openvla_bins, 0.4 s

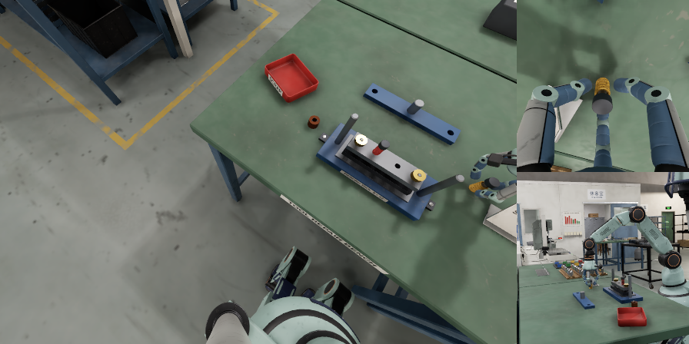R 545 30 525, 0 37 93, 61 -74 29, 34, tips 0 -25 147, 22 12 147, -22 13 146. Base. Camera 534, 0 -36 -93

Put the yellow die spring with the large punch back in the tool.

128 128 128 128 128 128 30 128 133 128 124 126 128 133 125 128 128 128 128
